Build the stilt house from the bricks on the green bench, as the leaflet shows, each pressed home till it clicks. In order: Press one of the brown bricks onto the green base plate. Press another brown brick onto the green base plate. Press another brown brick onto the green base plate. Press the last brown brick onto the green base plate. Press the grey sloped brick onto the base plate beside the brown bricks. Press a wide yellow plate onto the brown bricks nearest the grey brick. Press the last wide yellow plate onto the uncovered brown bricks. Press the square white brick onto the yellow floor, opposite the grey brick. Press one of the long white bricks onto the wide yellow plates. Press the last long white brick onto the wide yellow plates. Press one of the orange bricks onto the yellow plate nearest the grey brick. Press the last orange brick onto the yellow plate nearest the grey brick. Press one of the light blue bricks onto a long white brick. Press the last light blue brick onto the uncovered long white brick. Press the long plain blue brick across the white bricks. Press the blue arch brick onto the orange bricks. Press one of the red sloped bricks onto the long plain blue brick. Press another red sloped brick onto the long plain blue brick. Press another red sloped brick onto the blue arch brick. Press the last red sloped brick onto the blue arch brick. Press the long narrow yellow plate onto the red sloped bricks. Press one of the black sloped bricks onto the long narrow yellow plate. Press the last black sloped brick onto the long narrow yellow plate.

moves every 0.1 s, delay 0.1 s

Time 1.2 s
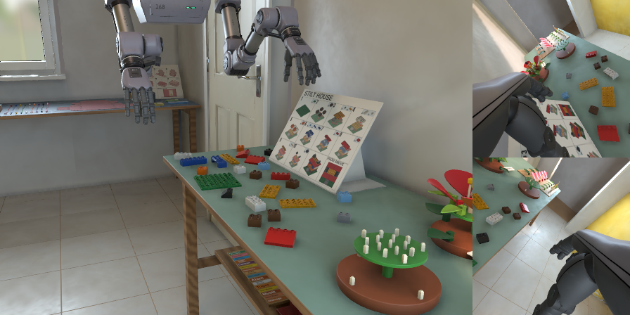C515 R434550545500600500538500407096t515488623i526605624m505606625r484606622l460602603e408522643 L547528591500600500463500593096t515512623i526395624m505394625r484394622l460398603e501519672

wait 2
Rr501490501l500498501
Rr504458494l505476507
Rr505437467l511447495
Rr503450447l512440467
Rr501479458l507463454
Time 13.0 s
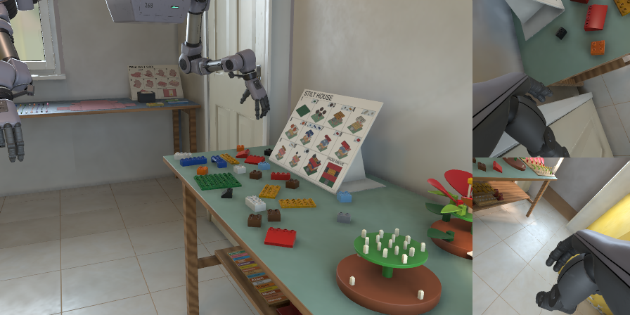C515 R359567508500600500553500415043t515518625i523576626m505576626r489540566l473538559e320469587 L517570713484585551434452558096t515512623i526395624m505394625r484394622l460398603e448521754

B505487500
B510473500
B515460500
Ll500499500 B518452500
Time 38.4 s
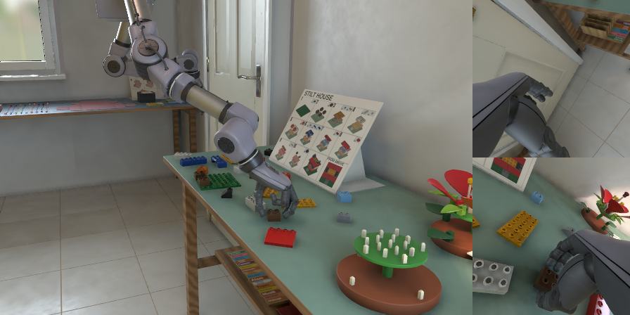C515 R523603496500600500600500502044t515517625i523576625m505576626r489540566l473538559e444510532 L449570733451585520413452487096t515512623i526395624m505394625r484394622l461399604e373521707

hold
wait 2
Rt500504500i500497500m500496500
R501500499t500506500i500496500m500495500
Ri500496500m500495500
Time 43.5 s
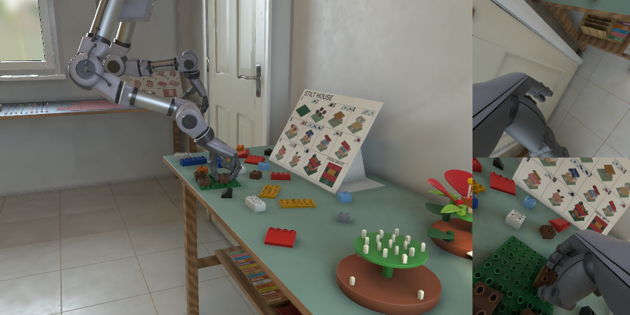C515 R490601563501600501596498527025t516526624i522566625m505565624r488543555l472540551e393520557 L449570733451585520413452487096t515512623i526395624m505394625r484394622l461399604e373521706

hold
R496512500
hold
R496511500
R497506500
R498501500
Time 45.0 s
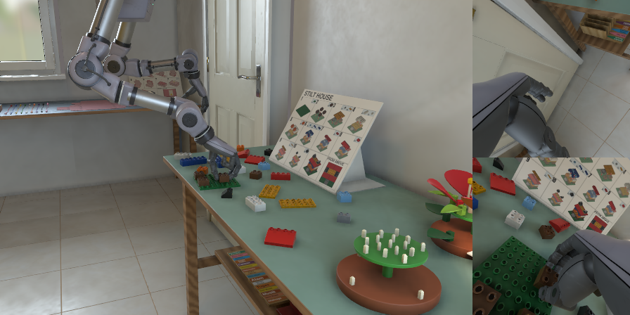C515 R489600563501600500596499527025t514526624i522566625m505566624r488543555l472540551e392520557 L449570733451585520413452487096t515512623i526395624m505394625r484394622l461399604e373521707

R499501501t506540483m500481492
R501502499
R501504499
R500505500
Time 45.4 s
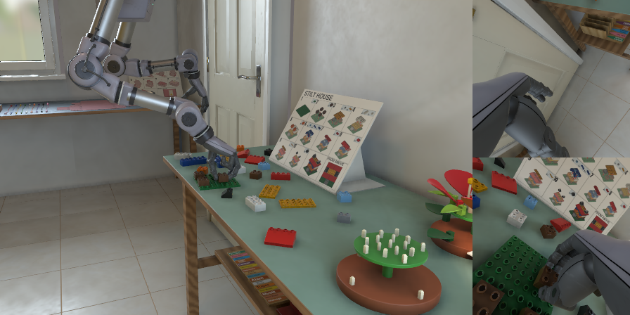C515 R489600563501600499596500527025t515526624i522566625m505566624r488543555l472540551e392520558 L449570733451585520413452487096t515512623i526395624m505394625r484394622l461399604e373521707

R499506501
R498508501
R498510501500500500500
R498510501
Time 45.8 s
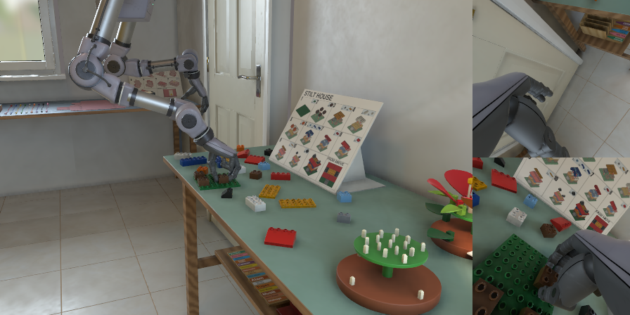C515 R489601563502600499596499527025t515525624i522565625m505565624r488543555l472540551e392520559 L449570733451585520413452487096t515512623i526395624m505394625r484394622l461399604e373521707

hold
hold
R499505501
R499501501
R500498500
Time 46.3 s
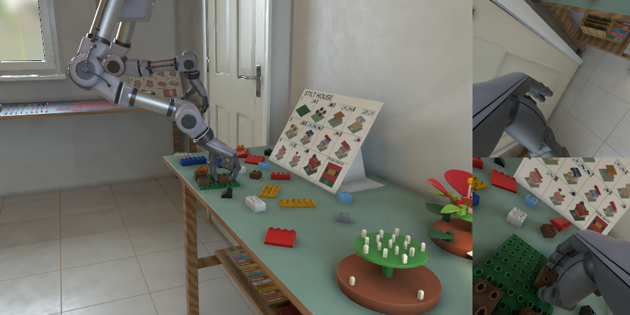C515 R489601563501600499596499528025t515525624i522565625m505565624r488543555l472540551e392520558 L449570733451585520413452487096t515512623i526395624m505394625r484394622l461399604e373521707

R500496500
R500496500
hold
hold
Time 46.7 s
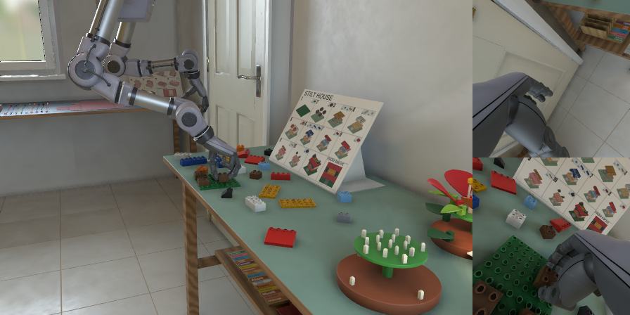C515 R489600563501600499596499527025t515525624i522566625m505565624r488543555l472540551e392520558 L449570733451585520413452487096t515512623i526395624m505394625r484394622l461399604e373521707

hold
R499500500500499500500
R499500501499498500500
R500501500
R501502500
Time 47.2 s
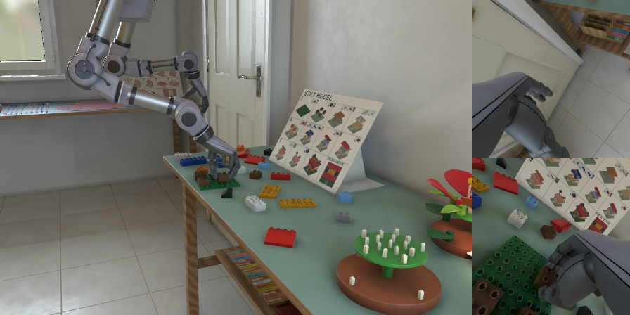C515 R489600564501600498596500529025t515525624i522566625m505565624r488543555l472540551e392520558 L449570733451585520413452487096t515512623i526395624m505394625r484394622l461399604e373521707

R501503499
R501504500
R500505500
R499506501
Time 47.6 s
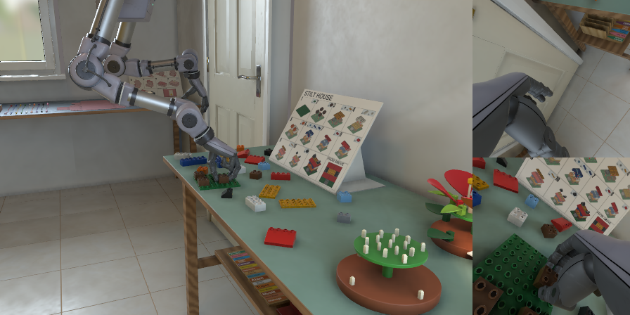C515 R490601563501600498596499529025t515525624i522566625m505565624r488543555l472540551e392520558 L449570733451585520413452487096t515512623i526395624m505394625r484394622l461399604e373521707

R498509501
R498510501
R497509501
hold
hold
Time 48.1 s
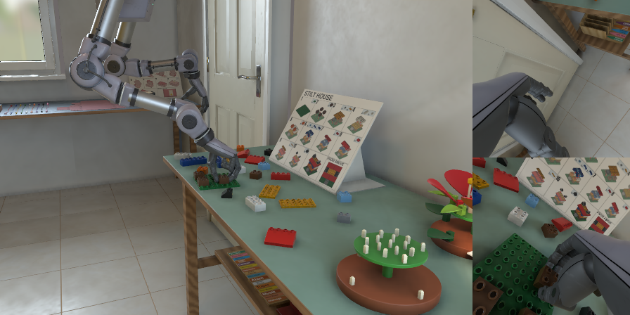C515 R490602563501600498596499529025t515525624i522565625m505565624r488543555l472540551e393520559 L449570733451585520413452487096t515512623i526395624m505394625r484394622l461399604e373521706

R498505500
R499501500
R500498500
R500495500
hold
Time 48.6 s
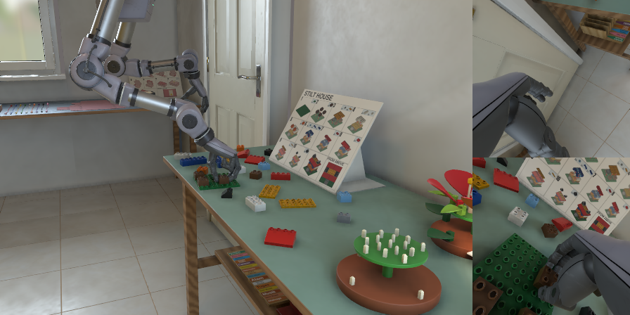C515 R489601563501600498596500529025t515525624i522566625m505565624r488543555l472540551e392520558 L449570733451585520413452487096t515512623i526395624m505394625r484394622l461399604e373521707

R500498500
hold
hold
R500500500501500501500
R500500500502501501500
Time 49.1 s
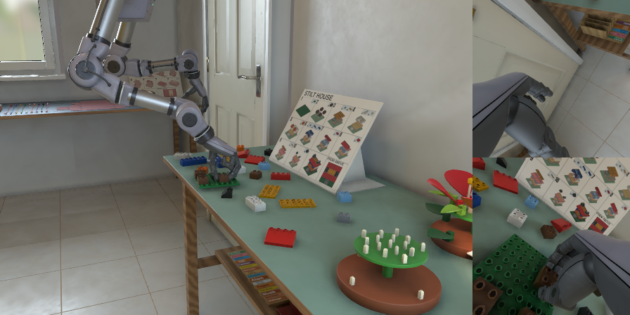C515 R489600563501600498596500529025t515525624i522566625m505565624r488543555l472540551e392520558 L449570733451585520413452487096t515512623i526395624m505394625r484394622l461399604e373521707

R500499499502501501500
R500498500
R501500500
R501503500
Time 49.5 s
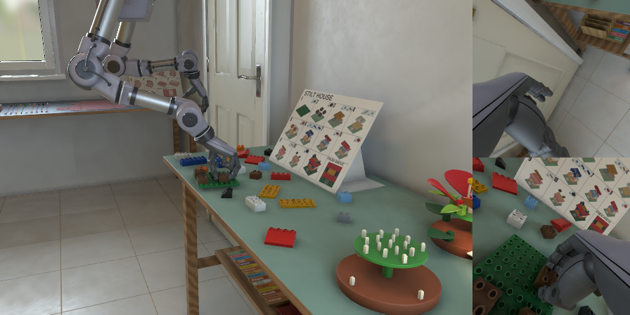C515 R489600563500600500596500528025t515525624i522566625m505565624r488543555l472540551e393520557 L449570733451585520413452487096t515512623i526395624m505394625r484394622l461399604e373521707

R500505500
R499505500
R499506500
R499507500
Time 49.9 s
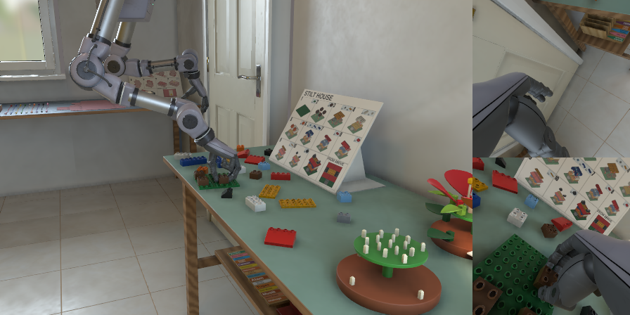C515 R489602563500600500596500528025t515525624i522566625m505565624r488543555l472540551e393520558 L449570733451585520413452487096t515512623i526395624m505394625r484394622l461399604e373521707

R498507500
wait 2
R499504500
R500500500
R500497500
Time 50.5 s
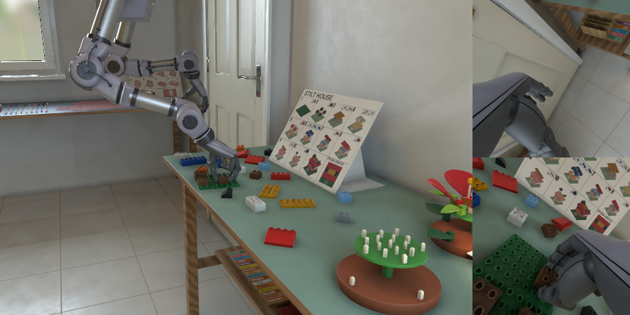C515 R489602563500600500596500528025t515525624i522566625m505565624r488543555l472540551e393520557 L449570733451585520413452487096t515512623i526395624m505394625r484394622l461399604e373521707

R500495500
hold
R501498499
hold
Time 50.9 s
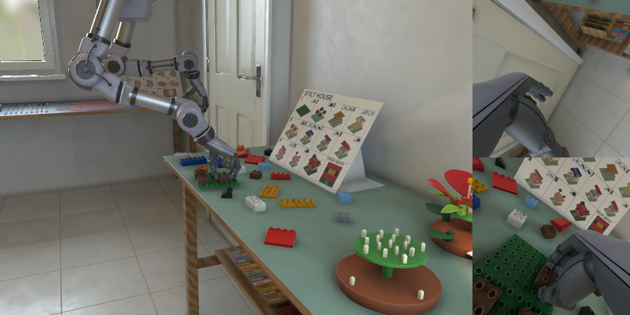C515 R489600563500600500596500528025t515525624i522566625m505565624r488543555l472540551e393520557 L449570733451585520413452487096t515512623i526395624m505394625r484394622l461399604e373521707

R500499500
hold
hold
R500500500501500500500
R500499500
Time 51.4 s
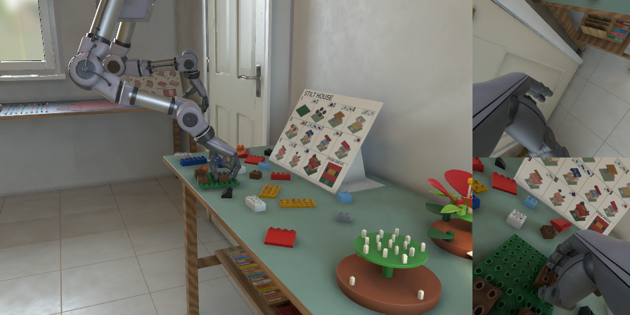C515 R489600563500600500596500528025t515525624i522566625m505565624r488543555l472540551e393520557 L449570733451585520413452487096t515512623i526395624m505394625r484394622l461399604e373521707

R499498500
R500499500
R501502500
R501504500
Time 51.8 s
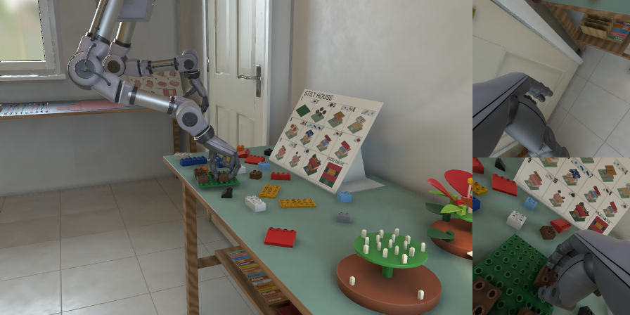C515 R489600563500600501596500528025t515525624i522566625m505565624r488543555l472540551e393520556 L449570733451585520413452487096t515512623i526395624m505394625r484394622l461399604e373521707

R499505500
R498506500
R499507500
R499506500
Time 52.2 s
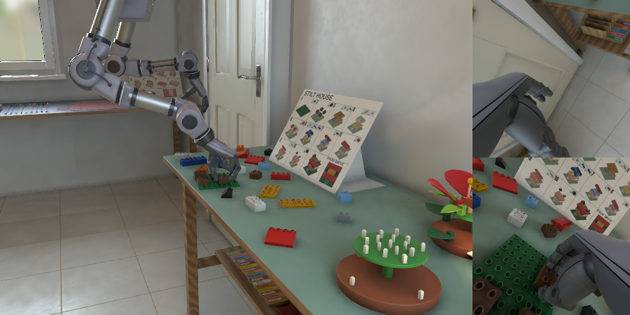C515 R489602563500600501596500528025t515525624i522566625m505565624r488543555l472540551e393520557 L449570733451585520413452487096t515512623i526395624m505394625r484394622l461399604e373521707

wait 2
R500503500t502528491i499488496m500488496
R500500500t500507498i500497499m500497499
R500499500t500499500i500501500m500501500
hold
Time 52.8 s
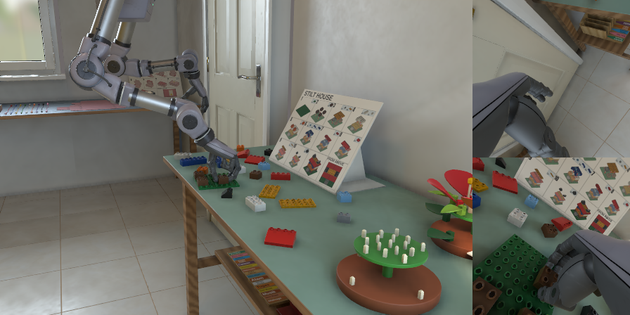C515 R489602563500600501596500528028t515523625i522567625m505566624r488543555l472540551e393520557 L449570733451585520413452487096t515512623i526395624m505394625r484394622l461399604e373521707

Rt501500500i500501500
Ri500501500m500501500
Rt500498500i500504500m500503500
Rt500494499i501507500m500509500r500498504l500499503
Rt499494499r500499505l500499504
R500496500t499497500m500505501r500499506l500499504
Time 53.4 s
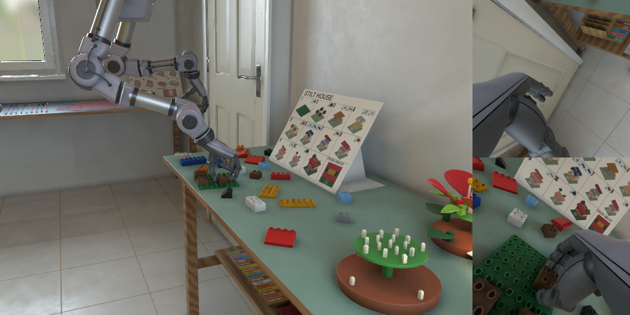C515 R489601563500600501596500528039t516519624i523573625m505573624r488542558l472540553e393520557 L449570733451585520413452487096t515512623i526395624m505394625r484394622l461399604e373521707

R500488500t500501500m500500501r500499506l500499504
R502482500t500500501i500502500m500501500r500499505l500499504
R505482501m500501500l500499504
R510486504499500500500i500501500
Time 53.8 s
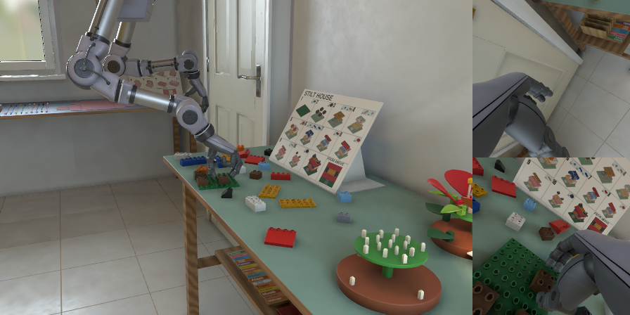C515 R490596563500600501596500528043t515517625i523576625m505576625r489540565l473538558e392519555 L449570733451585520413452487096t515512623i526395624m505394625r484394622l461399604e373521707

R515493506r500500501
R515500507
R509507504
R504509501
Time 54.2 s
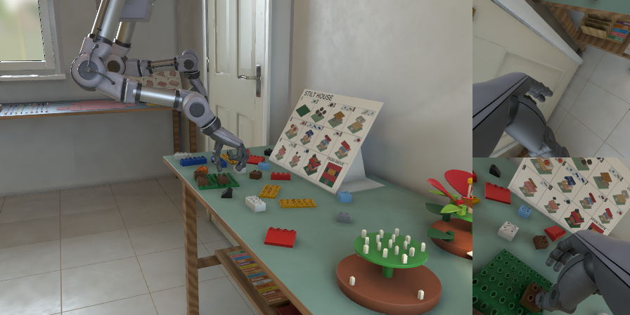C515 R495594565500600500596500528045t515517625i523576625m505576625r489541566l473538560e396521558 L449570733451585520413452487096t515512623i526395624m505394625r484394622l461399604e373521707

R501507500
R500507500
R499508501
R498510501t500500499
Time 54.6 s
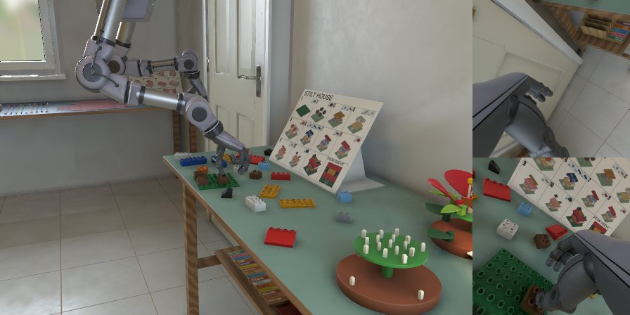C515 R496597565500600500596500528044t515517625i523576625m505576625r489541566l473538560e397522559 L449570733451585520413452487096t515512623i526395624m505394625r484394622l461399604e373521707

R497511501
R496512501
R496513502t500502500
R495513501500500499500t500503501
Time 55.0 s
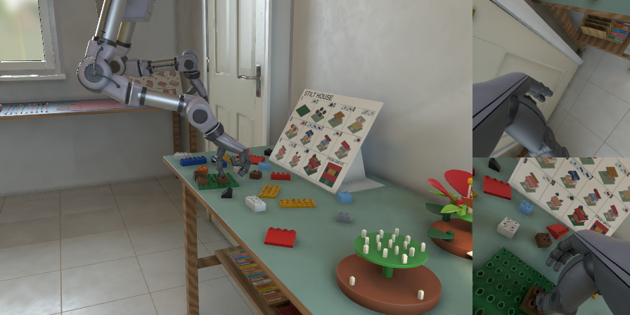C515 R496598566499600500596501528046t515515623i523576625m505576625r489541566l473538560e398523560 L449570733451585520413452487096t515512623i526395624m505394625r484394622l461399604e373521706

hold
R495510501t501504501
R496505500t501504501
R497499500t501504501
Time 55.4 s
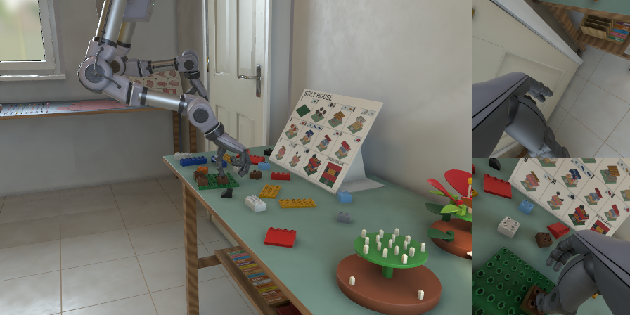C515 R496598566498600499596502528045t514516624i523576625m505576625r489541566l473538560e398523560 L449570733451585520413452487096t515512623i526395624m505394625r484394622l461399604e373521706

R499491500t501503501
R501488500
Rt500499500
R500498499t500498499
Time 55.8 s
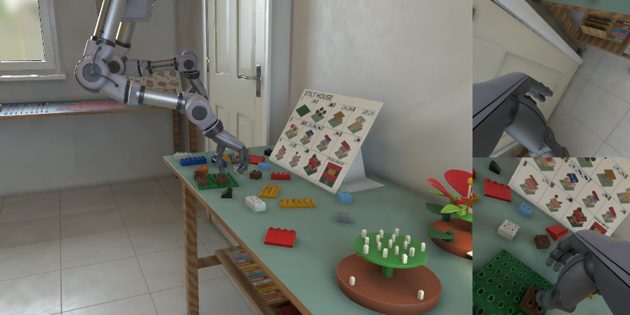C515 R496595566500600500596500528042t515520625i523576625m505576625r489541566l473538560e396522558 L449570733451585520413452487096t515512623i526395624m505394625r484394622l461399604e373521707

hold
hold
R502495500500499500500t500499500
R504490501500497500500
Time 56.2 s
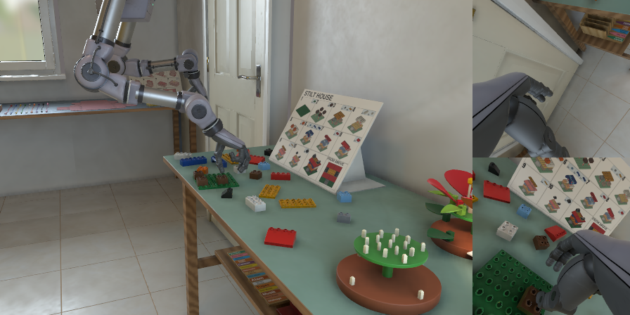C515 R496595565500600500596500528044t515518624i523576625m505576625r489541566l473538560e396521558 L449570733451585520413452487096t515512623i526395624m505394625r484394622l461399604e373521707

R508490503500494500500
R512493504500491500500
R516495505500487500500
R519497506500484500500
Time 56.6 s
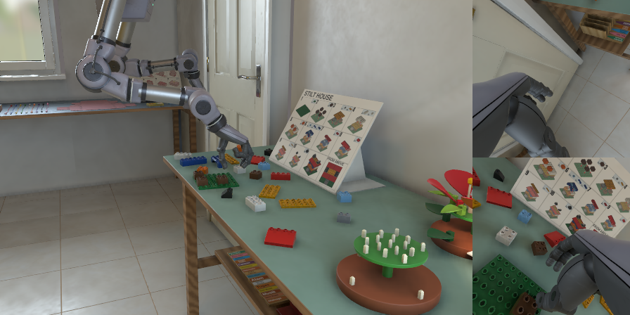C515 R500591567500600500592500538044t515517624i523576625m505576625r489541566l473538560e401522555 L449570733451585520413452487096t515512623i526395624m505394625r484394622l461399604e373521707

R519498506500482500500
R518499506500482500500
R517499506500481500500
R517499506501482500500
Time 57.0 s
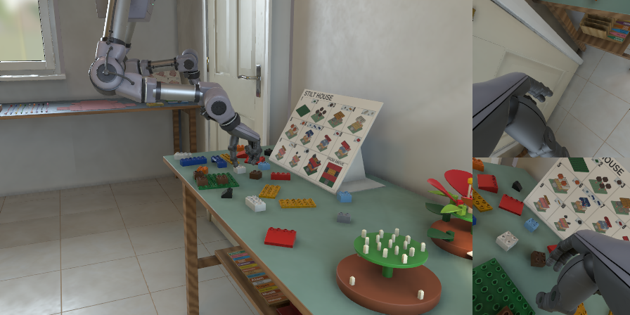C515 R508590569500600499579500561044t515517624i523576625m505576625r489541566l473538560e413523553 L449570733451585520413452487096t515512623i526395624m505394625r484394622l461399604e373521707

R518499506501482500500
R519500505500482500500
R519499506500483500500
R518499506500485501500
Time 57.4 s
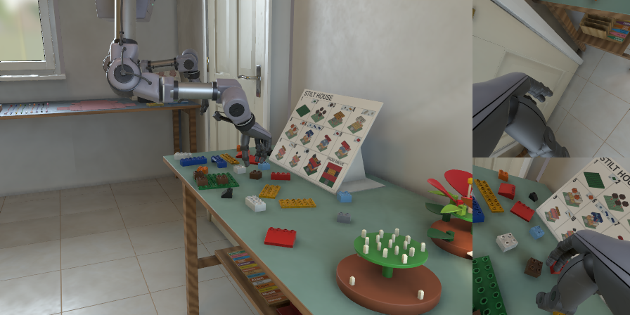C515 R515590571501600500560500580044t515517624i523576625m505576625r489541566l473538560e426524553 L449570733451585520413452487096t515512623i526395624m505394625r484394622l461399604e373521706

R516500505500489501500
R513500504500492500500
R508500503
R502500501500499500500
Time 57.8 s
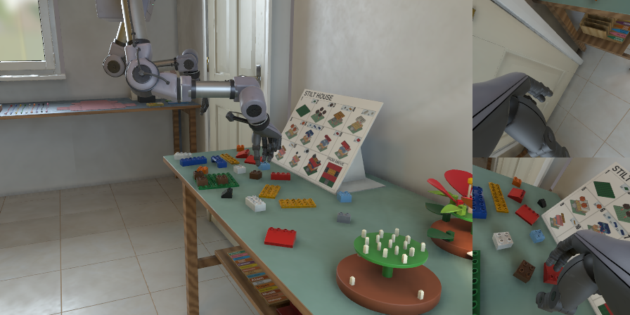C515 R522590573500600500547500588044t515517624i523576625m505576625r489541566l473538560e435524556 L449570733451585520413452487096t515512623i526395624m505394625r484394622l461399604e373521706

hold
hold
R496503505
R492508510
